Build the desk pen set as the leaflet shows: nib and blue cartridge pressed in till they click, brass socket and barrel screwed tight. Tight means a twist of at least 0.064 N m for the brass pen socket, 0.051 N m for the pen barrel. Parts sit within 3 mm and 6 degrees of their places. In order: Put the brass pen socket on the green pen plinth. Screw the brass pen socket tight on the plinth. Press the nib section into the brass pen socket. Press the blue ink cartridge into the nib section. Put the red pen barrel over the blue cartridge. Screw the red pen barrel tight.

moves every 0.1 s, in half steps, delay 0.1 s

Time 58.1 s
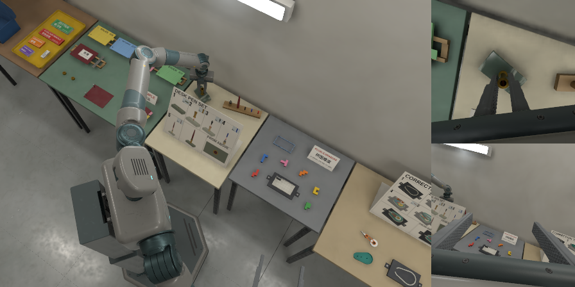C566 R561813280529507595595489472128e500882219 L485924528501600500599500487021e420813496

L499492497
hold
hold
L498494499500500500528
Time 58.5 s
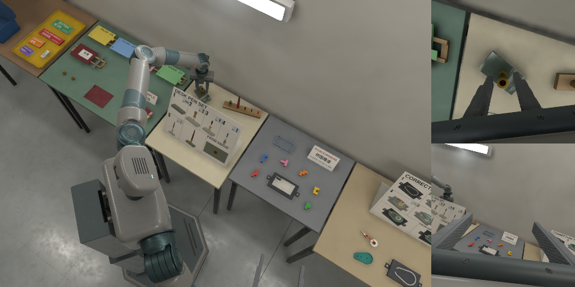C566 R561813280529507595595489472128e500882219 L486924528500600500599500486043e419813496

L498490499
L501482498500500500533
L506466496
L512450491500498500519
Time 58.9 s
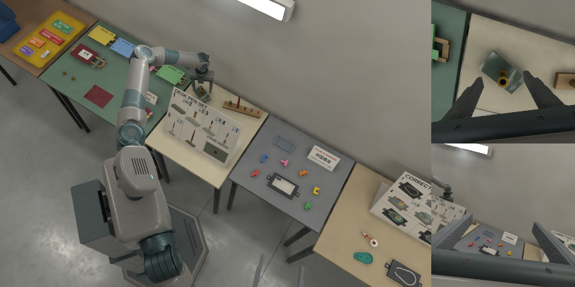C566 R561813280529507595595489472128e500882219 L485923528500600500599500485101e419812496

L523440485500494500500
L532438477500488500500
L537446473500480500500
L539458469500472500500
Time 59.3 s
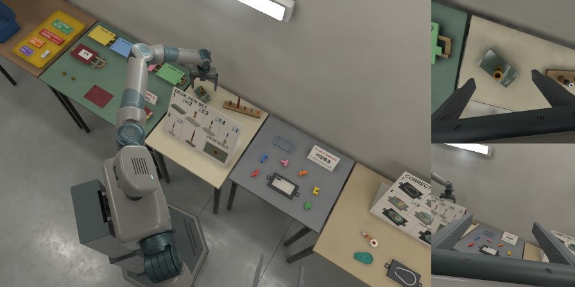C566 R561813280529507595595488472128e500882219 L488915527501600500599499488120e417810497

L534472470500464500500e523488502
L532480471500460500500
L527488472500456500500
L527490472498456499500
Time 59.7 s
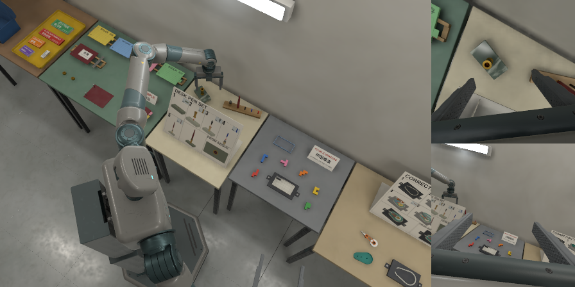C566 R561813280529507595595489472128e501882219 L495908522500600500600500508120e420808497

L529494474500456500500
L530494475500456500500
L530496475500456500500
L530498477500456500500
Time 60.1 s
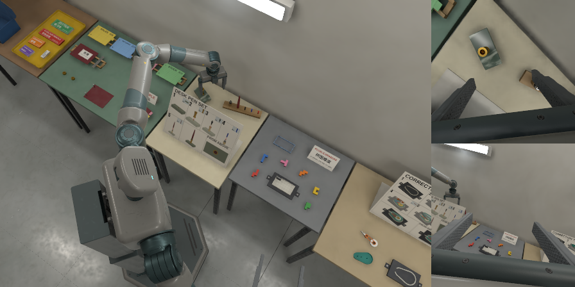C566 R561813280529507595595489472128e501882219 L501907517500600500594500535120e424808497

L532500477500456500500
L533500480500456500500
L532502482500456500500
L536504483500458500500
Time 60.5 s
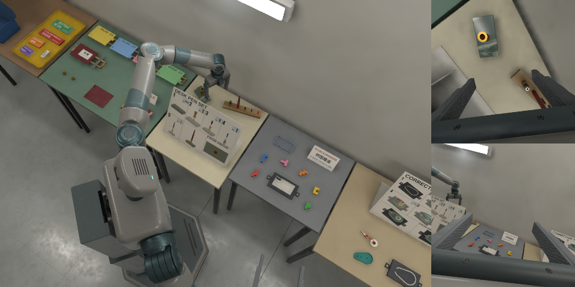C566 R561813280529507595595489472128e501882219 L506907513500600500581500558120e429808496

L542508485500460500500
L550512484500464500500
L559524485500470500500
L564536487500480500500
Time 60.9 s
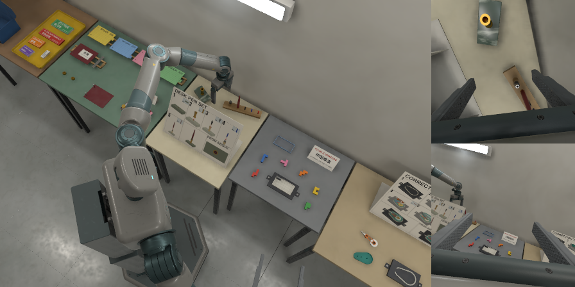C566 R561813280529507595595489472128e501882219 L514909511500600500564500577120e436810495

L561550490500488500500
L551558493
L533556497e554530479
L518550498e540524483
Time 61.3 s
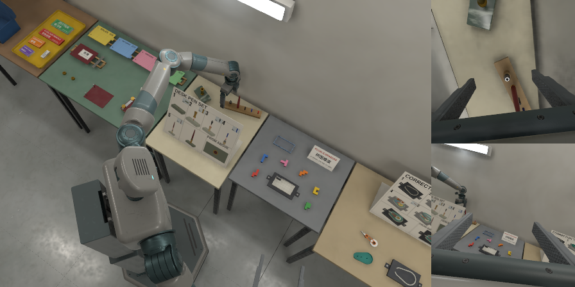C566 R561813280529507595595489472128e501882219 L524917509499600499556501583120e449815492

L506538500
L500526500
L498512499
hold
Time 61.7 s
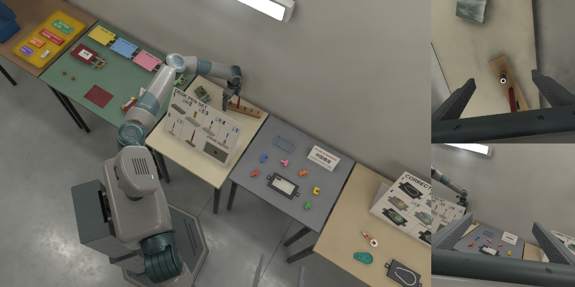C566 R561813280529507595595488472128e500882219 L527924509499600499556501583120e454818490

L498500499
hold
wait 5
L496496499
hold
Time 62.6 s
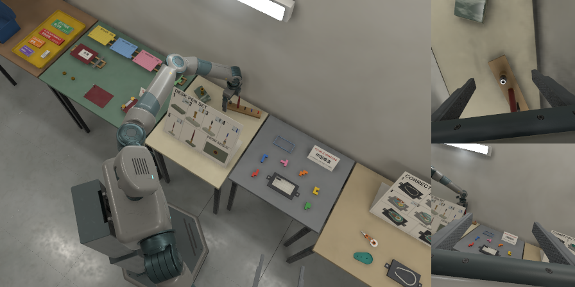C566 R561813280529507595595489472128e500882219 L527925509499600500557501582120e454818490

hold
L498498499
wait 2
L500498500501500498460
L500498500501500498460
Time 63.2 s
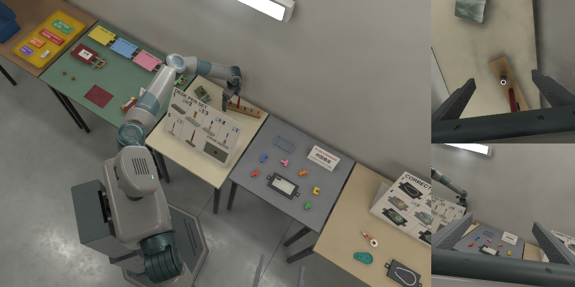C566 R561813280529507595595489472128e500882219 L527925509499600500557501582120e454818490

L497498501501500498460
L498498499501500498460
L498498499500500500466
hold
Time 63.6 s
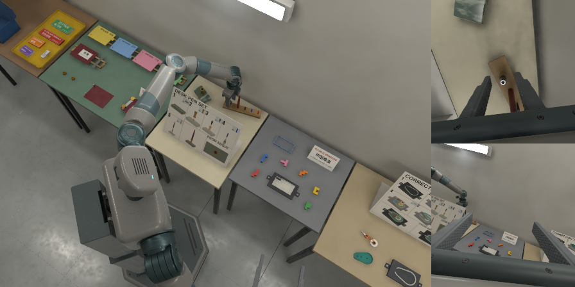C566 R561813280529507595595489472128e500882219 L527925510500600500556500583040e453818490

L498498499500500500469
hold
hold
hold
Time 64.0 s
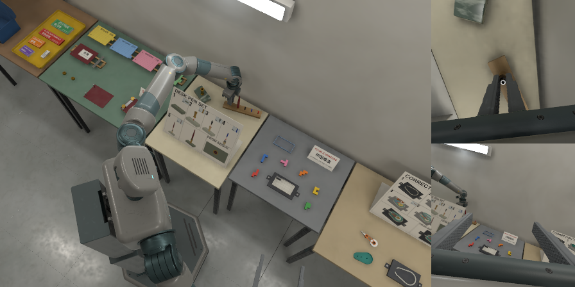C566 R561813280529507595595489472128e500882219 L527925510500600500556500583013e453818490

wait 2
L499492497
L499484497
L498468499
L496454499
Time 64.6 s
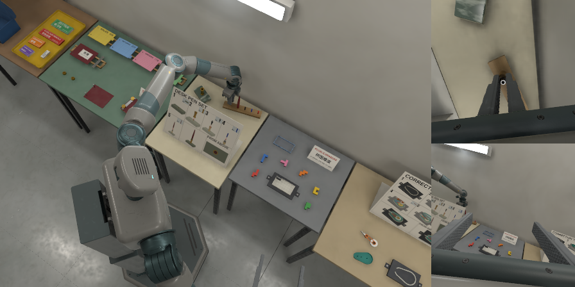C566 R561813280529507595595489472128e500882219 L527924510500600500556500583013e453818490

L490436498
L479426499
L464426500500504500500
L451436501500510500500
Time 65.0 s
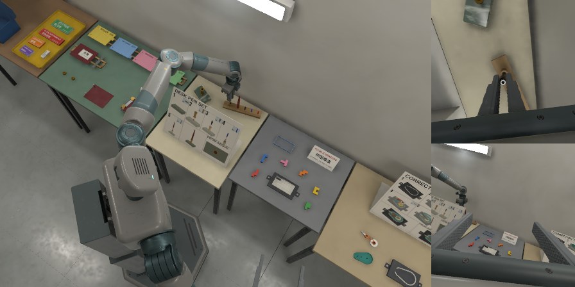C566 R561813280529507595595489472128e500882219 L525913510501600500557499582013e449813492

L440452502499520502500
L434468501499526502500
L437482505499534502500
L440490506500540500500
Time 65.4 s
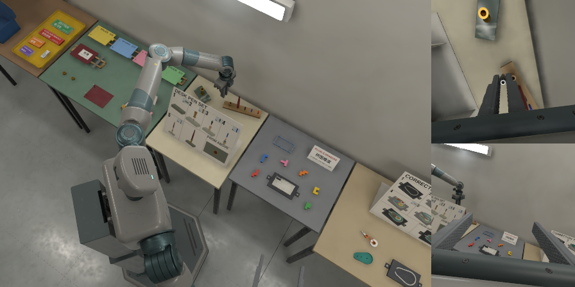C566 R561813280529507595595489472128e500882219 L515906510500600500566500575013e437808495

L446494508500544500500
L447494511500544500500
L450494516500544500500
L450494520499542502500
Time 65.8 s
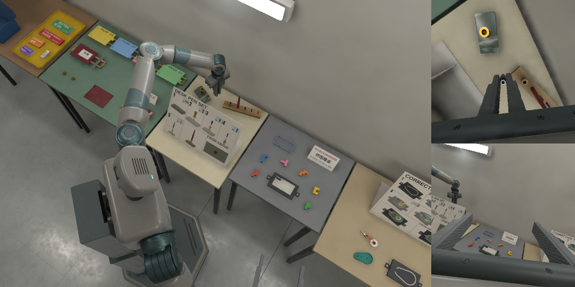C566 R561813280529507595595489472128e500882219 L505905512500600500583499556013e428807496

L453494525499542502500
L452494532500540500500
L449494541500536500500
L444498548500530500500
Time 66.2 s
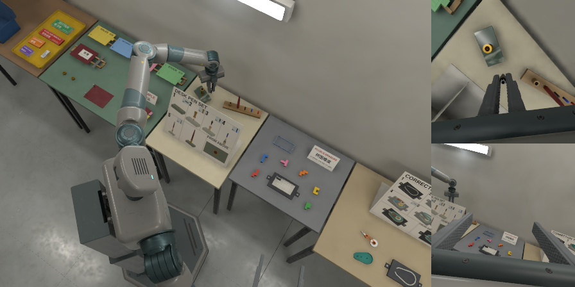C566 R561813280529507595595489472128e500882219 L497904517500600500594500533013e420807497

L443502552500520500500
L448506549502512501500
L460508539502506501500
L473508527
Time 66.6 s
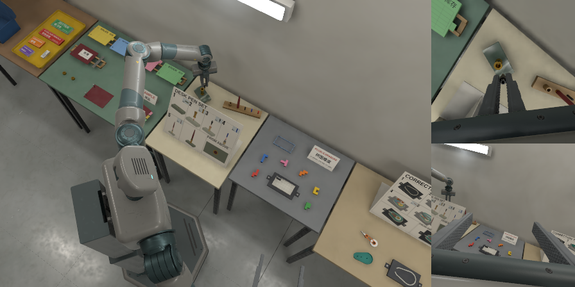C566 R561813280529507595595488472128e500882219 L488905526500600500598500521013e414807497

L484506514
hold
hold
hold
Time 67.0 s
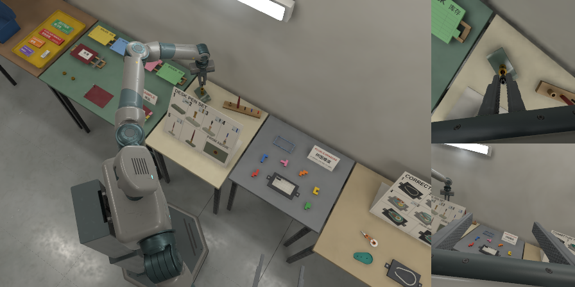C566 R561813280529507595595489472128e500882219 L486906529500600500598500521013e413807497

hold
L497504497
L497512497e508498501
L498526495498500499500e511502500
L499534496e519504500
L499540497
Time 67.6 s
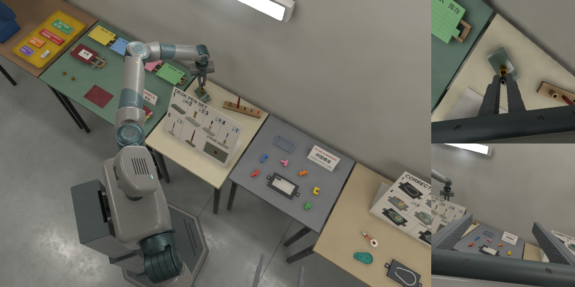C566 R561813280529507595595489472128e501882219 L485908528500600500598500521013e414807497

L499542497
L496538499
L496534499
L496528499
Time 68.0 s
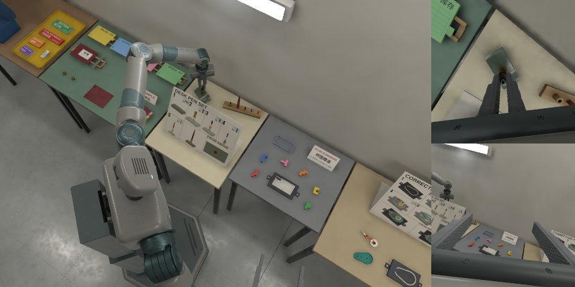C566 R561813280529507595595489472128e500882219 L485916528500600499598500521013e417809497

L494524498
L492522497
L492524497
hold
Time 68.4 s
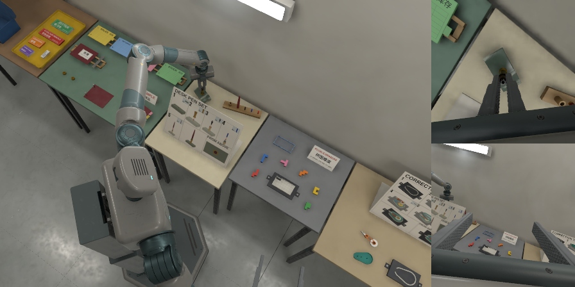C566 R561813279529507595595489472128e500882219 L485918528501600500598499521013e417810497

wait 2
L492522497
L492516497
L495508496
L497500497
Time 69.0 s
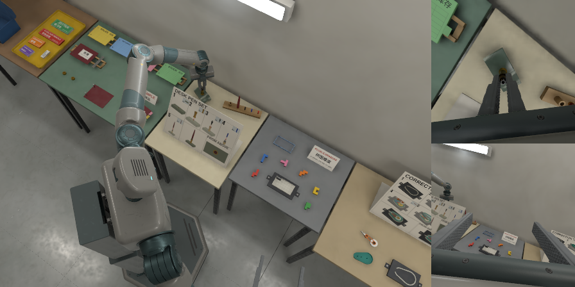C566 R561813279529507595595489472128e500882219 L485918528501600500598499521013e417810496

L497496497
L499492497
hold
hold
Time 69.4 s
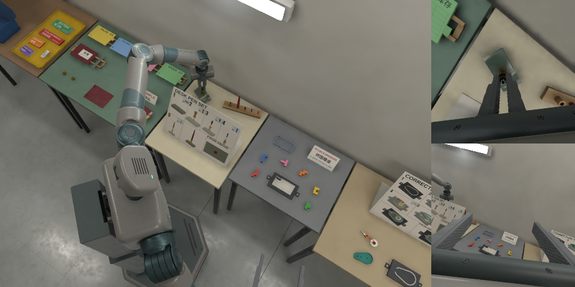C566 R561813280529507595595489472128e500882219 L485918528500600500598500521013e417810497

hold
L499492497501500498522
hold
hold
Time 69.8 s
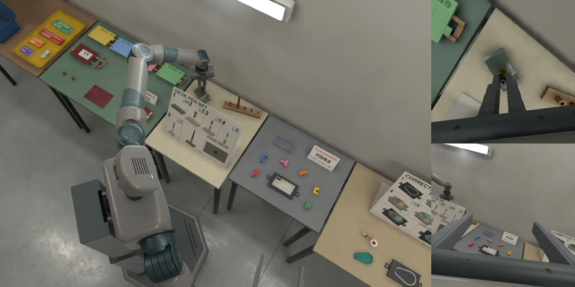C566 R561813280529507595595488472128e500882219 L485918528500600500598500521019e417810496

hold
hold
L499492497
L501482496
L510468489
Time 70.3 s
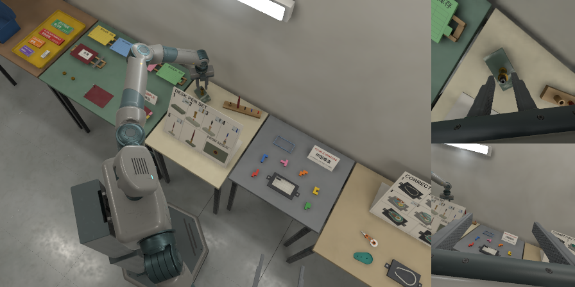C566 R561813280529507595595489472128e500882219 L485917528501600500598499521035e416810497

L525456479500500500497
L545448463500502500500
L565444449502506501500
L579450435502512501500
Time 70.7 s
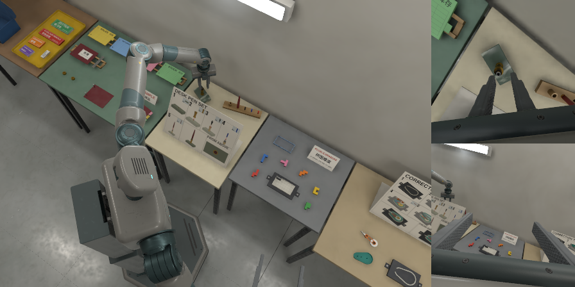C566 R561813280529507595595488472128e500882219 L489911525501600500598499520032e416808497

L590458428503520499500
L592468429505530498500e566490499
L591474431505538498497
L588480434507542498500
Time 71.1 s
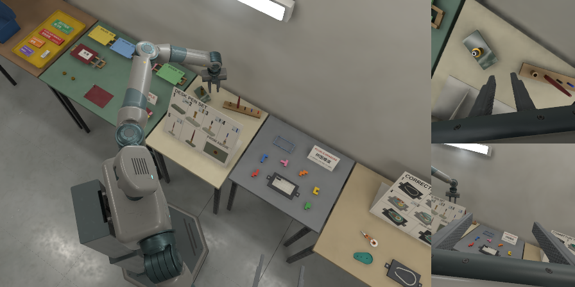C566 R561813280529507595595489472128e500882219 L504903514501600501600499510032e425807497

L587484436507544498500
L589488436508544496500
L589494441508544496500
L592502446509544499500
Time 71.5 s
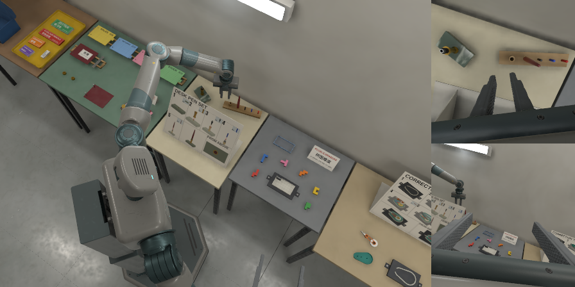C566 R561813280529507595595489472128e501882219 L520901503503600505599498484029e437806495

L593512455509542499500
L597528467506536500500
L596542482506528500500
L594560500504520499500e606536455
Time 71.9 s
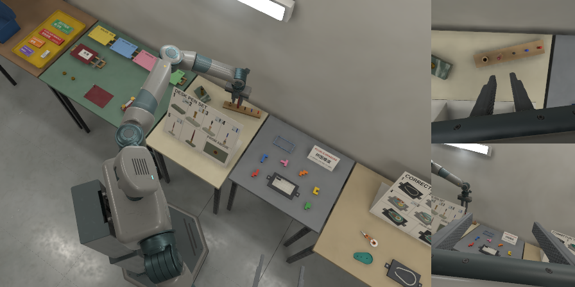C566 R561813280529507595595489472128e501882219 L536903495505599509591499460029e452808492

L586570514503512499500
L573574522
L557568525
L535554521
